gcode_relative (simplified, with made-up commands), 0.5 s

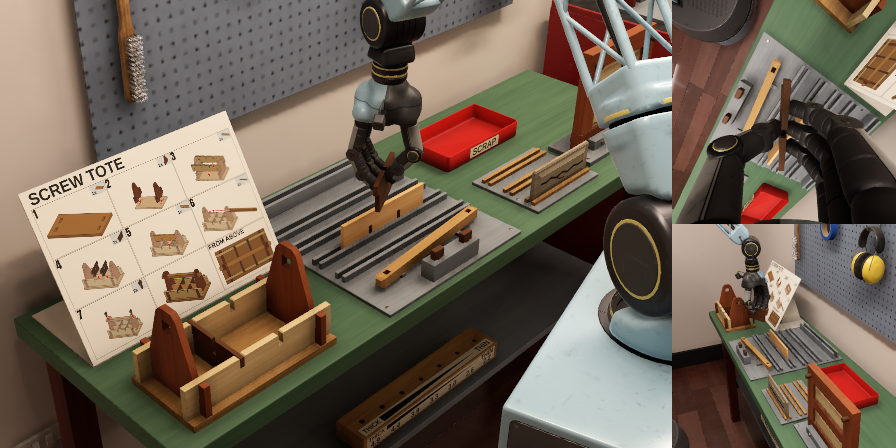R 628 -365 180, 2 2 -100, 96 27 3, 0, tips 0 -13 175, 30 12 178, 0 11 178, -30 11 178. Camera -74 1000 1043, 43 -73 -54, -86 -50 0

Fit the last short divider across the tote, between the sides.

G91 G1 X20.9 Y110.8 Z24.3 A0.3 B-1.2 C20.4 S0.0
